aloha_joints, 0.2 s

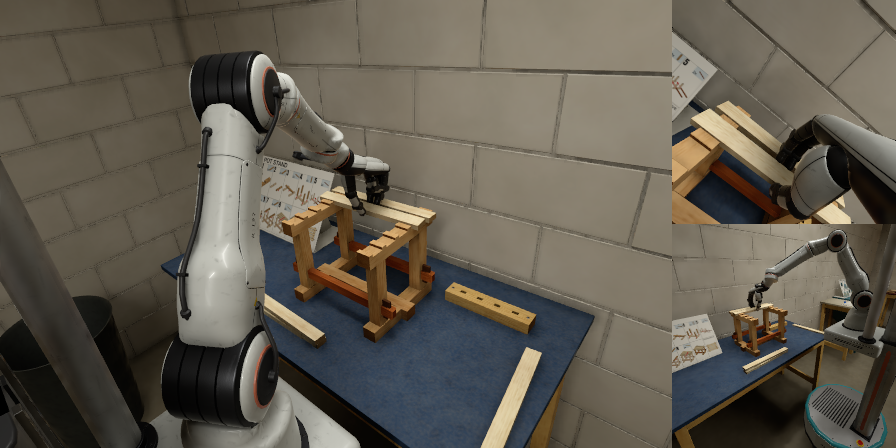R joints -31 27 95 -60 31 61, 710 318 290, 14 -2 -99, 99 6 14, 33, tips 21 42 176, 33 97 177, 8 95 178, -14 61 79, -31 60 72. Torso joints 588. Base. Camera -75 -380 804, 60 64 -47, 69 -72 -10
[-0.546, 0.470, 1.660, -1.045, 0.532, 1.061, 0.24, 0.021, 0.042, 0.176, 0.033, 0.097, 0.177, 0.008, 0.095, 0.178, -0.014, 0.061, 0.079, -0.031, 0.060, 0.072, 0.588, 0.000, 0.000, 0.000]

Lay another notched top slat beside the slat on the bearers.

[-0.546, 0.469, 1.661, -1.045, 0.533, 1.060, 0.23, 0.021, 0.043, 0.175, 0.033, 0.097, 0.176, 0.008, 0.095, 0.178, -0.014, 0.062, 0.079, -0.031, 0.059, 0.072, 0.588, 0.000, 0.000, 0.000]
